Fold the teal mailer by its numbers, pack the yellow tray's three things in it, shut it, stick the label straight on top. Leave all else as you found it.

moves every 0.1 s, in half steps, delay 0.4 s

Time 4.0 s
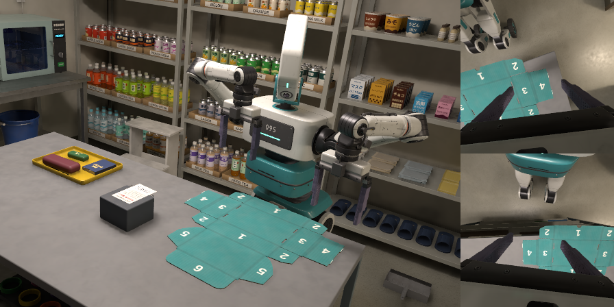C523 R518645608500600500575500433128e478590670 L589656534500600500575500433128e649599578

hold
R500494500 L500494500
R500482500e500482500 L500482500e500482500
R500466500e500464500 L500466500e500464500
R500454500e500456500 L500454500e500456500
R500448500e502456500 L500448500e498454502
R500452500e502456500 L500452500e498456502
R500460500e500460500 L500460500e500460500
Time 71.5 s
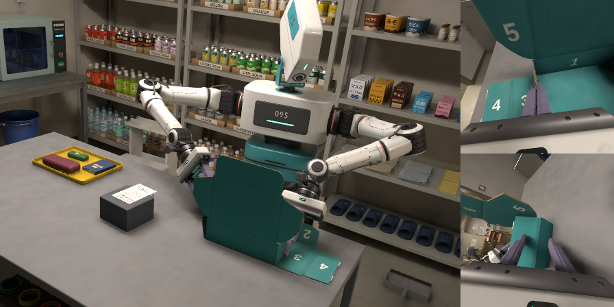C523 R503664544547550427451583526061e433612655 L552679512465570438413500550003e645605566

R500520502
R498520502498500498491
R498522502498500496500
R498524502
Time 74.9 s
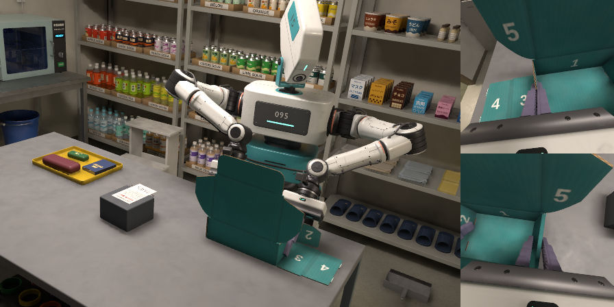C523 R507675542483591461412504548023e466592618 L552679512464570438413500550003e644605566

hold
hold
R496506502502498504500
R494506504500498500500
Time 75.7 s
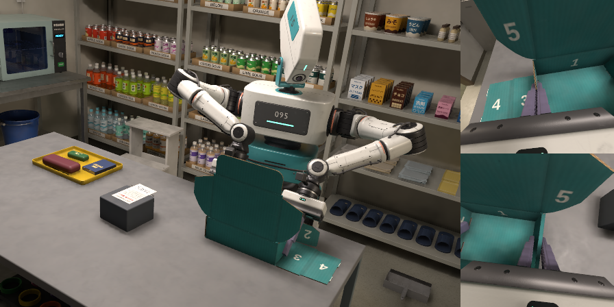C523 R506675542482591462412503548018e467592618 L552679512464570438414500550003e645605567

R504508500508498514500
R504508500506498512495
R502508500504498506504
hold
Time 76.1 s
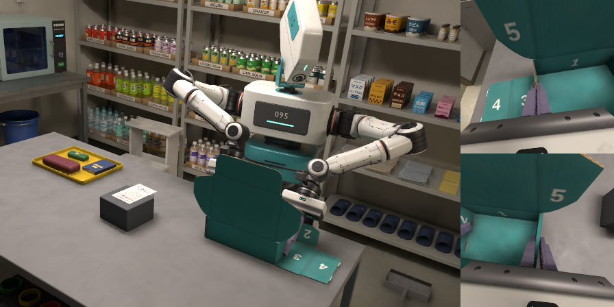C523 R506675543485590460412507548012e464592619 L552679512464570438414500550003e645605567

R502508500500498500504
hold
hold
hold
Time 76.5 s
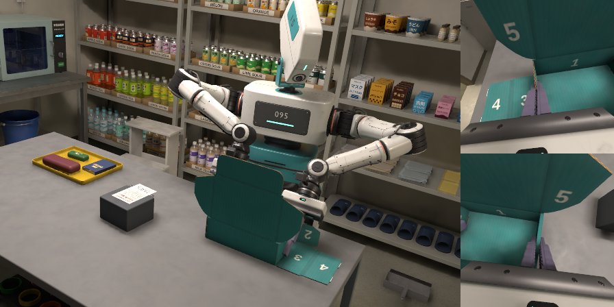C523 R506675543480590462412500548010e468592617 L552679512464570438413500550003e645605567

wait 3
R502516500
R502522500
R502530500
R502536500
R502542500504498498500
R502542502
R502530500
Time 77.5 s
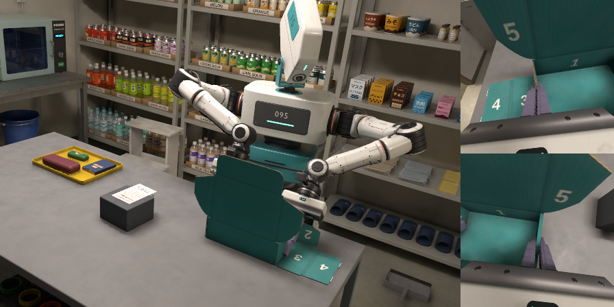C523 R506675543479590462412500548010e468592617 L552679512465570438413500550003e644605566

R502522502
hold
R502518500
hold
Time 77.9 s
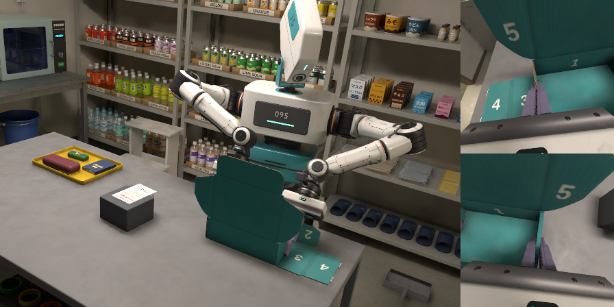C523 R506677542479590462412500548010e468593616 L552679512465570438413500550003e644605566

hold
L498502498500500500514
hold
hold
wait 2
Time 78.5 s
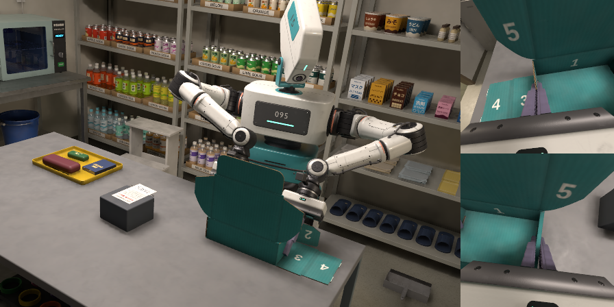C523 R506677542479590462412500548009e468593616 L552679512465570438413500549003e644605566

hold
L506486508
L516458526
L523438538e536466522
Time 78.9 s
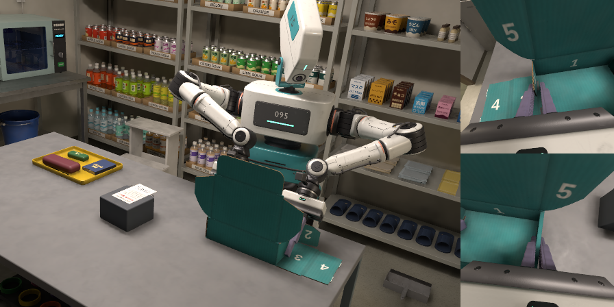C523 R506677542479590462412500548009e468593616 L552679512465570438413500550017e644605566

L523434542e536460526
L527440542506500498500e538466529
L535448544514500498500e542472533
L539464541522502496494e546474535
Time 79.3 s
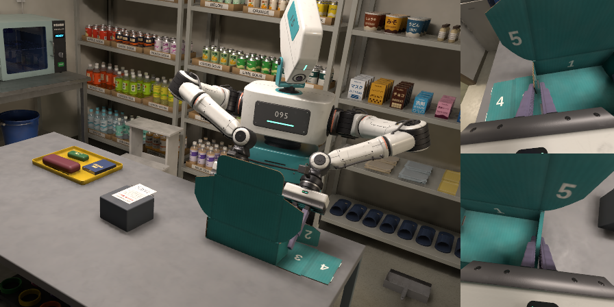C523 R506677542479590462412500548009e468593616 L555671517464569437413500550017e649601569

L540484535530504496500
L538498531536502496500
L536504526538502497500
L536508524536504496500
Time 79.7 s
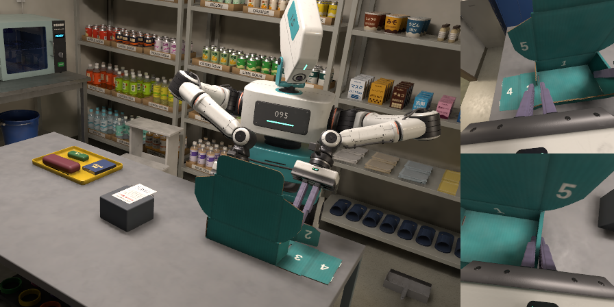C523 R506677542479590462412500548009e468593616 L561660526465573442413498550017e656595574

L536510524536504496500
L534522524536502496500
L530540520534502496500
L522560512524502496490
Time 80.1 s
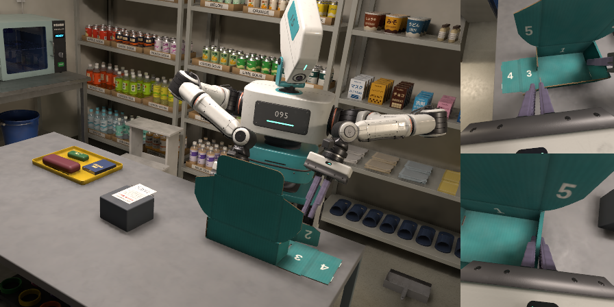C523 R506677542479590462412500548009e468593616 L570659533466587464414487550011e663594579

L508574500512502498500e492518488
L496566480
L493536454
L485512440502500498500
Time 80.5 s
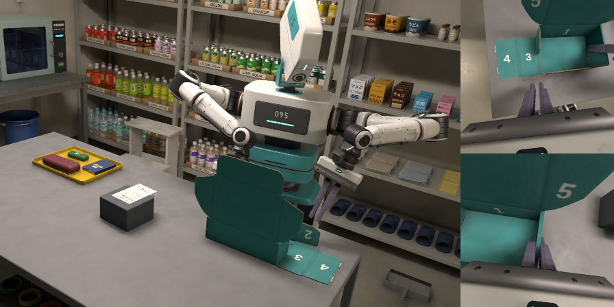C523 R506677542479590462412500548009e468593616 L577667538468594489415477547011e666599579

L475504440504500496500
L463504447504502496500
L453504459504502498500
L442502477506500498500
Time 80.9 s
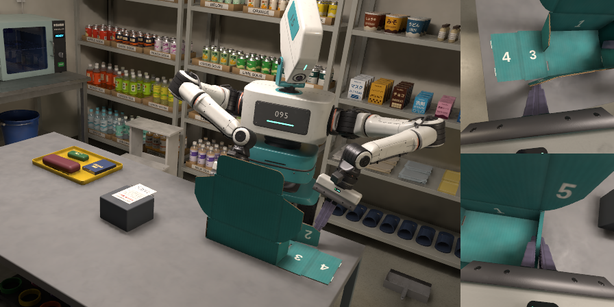C523 R506677542479590462412500548009e468593616 L576676530469595492415476547000e660601574

L436502495506500496500
L436502511506502496500
L444502529506502496500e454488491
L457500545506502496500
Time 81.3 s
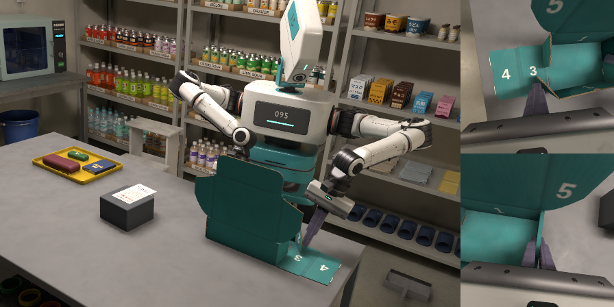C523 R506677542479590462412500548010e468593616 L566677522471596497415476547000e646602568

R500518502 L471500558506502498500
L485502548504500498500
L496502522
L500502506502500500500
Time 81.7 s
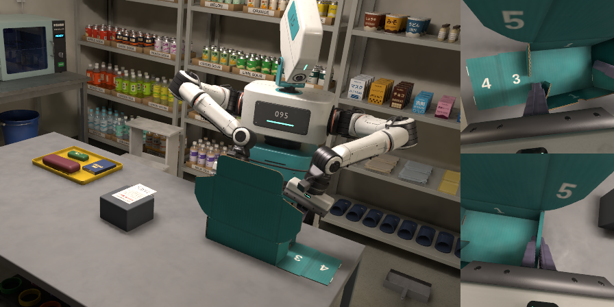C523 R506677542479590462412500548010e468593616 L555676527474597501415477547000e636601565

hold
L502486492496500500500
L504456476488498496500
L513436462482498496500
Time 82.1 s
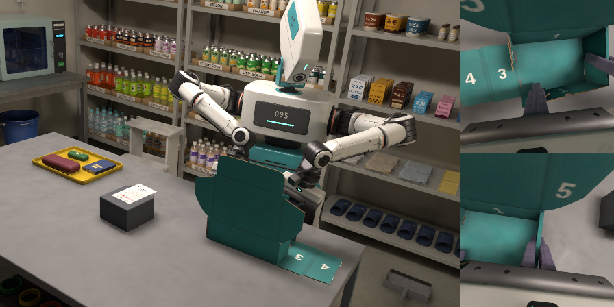C523 R506677542480590462412500547010e468593617 L552676535475597503415477547000e635598565

L523432454478498496500
L543450447476498496500
L563474435474498498500e544482521
L579494429474498498500
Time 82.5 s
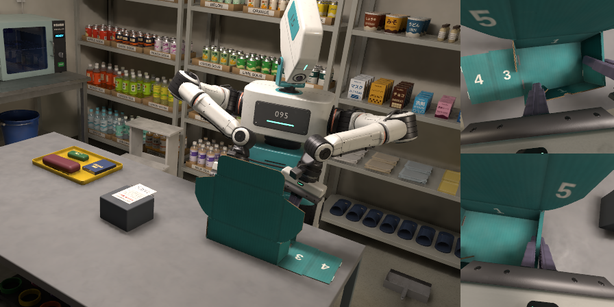C523 R506678542480590462412500547009e468593617 L553670532476597497414481548000e635596566

L585500427474498498500
L583510433478498498500
L577520439482498500500
L567534451488500500500
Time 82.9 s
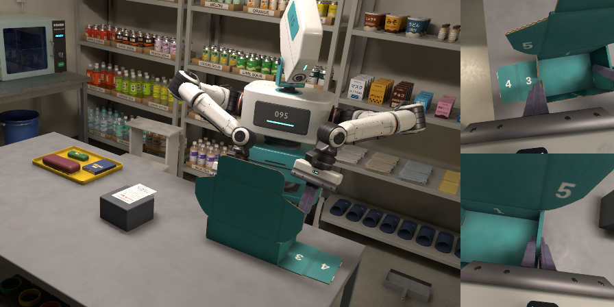C523 R506678542480590462412500547009e468593617 L566661517479595476413493549000e645590571

L559544461
L552552469
L550554471
L538542479e512516502
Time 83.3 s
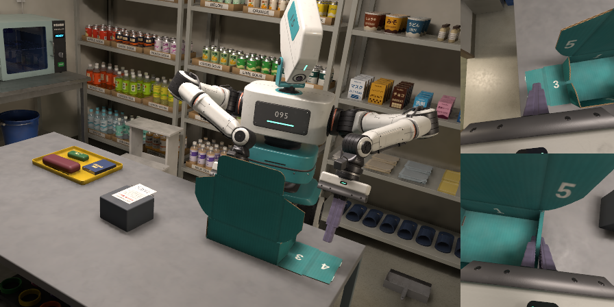C523 R506678542480590462412500547009e468593617 L583665504479591464413500549000e656595574

L518520490
hold
hold
L498502498
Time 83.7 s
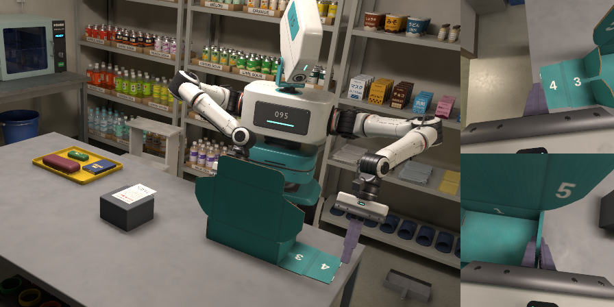C523 R506678542480590462412500547009e468593617 L594675498479591464413500549000e660601575

hold
hold
hold
hold
hold
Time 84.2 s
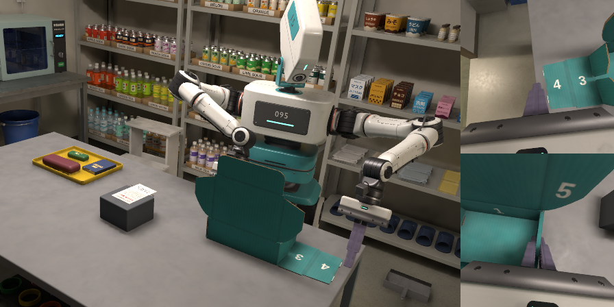C523 R506678542480590462412500547009e468593617 L594675498479591463413500549000e660601575

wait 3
L500500500
hold
L500500500
hold
hold
L498514502500498500500
L496526506
L496532508500498498500
L494530508
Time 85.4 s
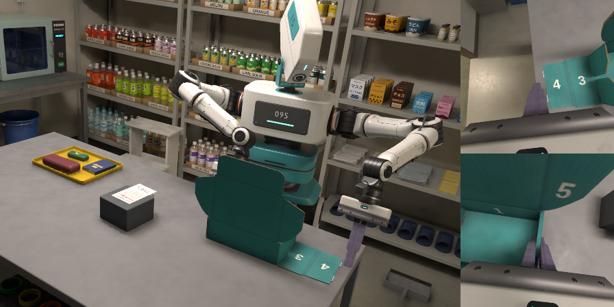C523 R506678542480590462412500547009e468593617 L594675498479591463413500549000e660601575

L486518510500498500500
L480506510
L482504508
L490502502
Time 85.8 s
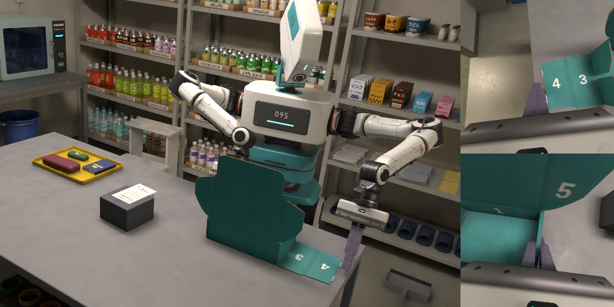C523 R506678542480590462412500547009e468593617 L593679500480591463412501548000e660602574

L492496502504502504500
L492486502506502510500
L490478502510500518500
L488474504514500526500
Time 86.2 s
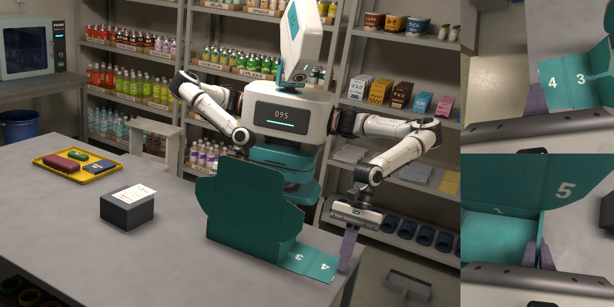C523 R506678542480590462412500547009e468593617 L591681501481591462412501547000e659602574

L486474504516500532500
L482476506518500534500
L480478508518502534500
L478480508518502534500
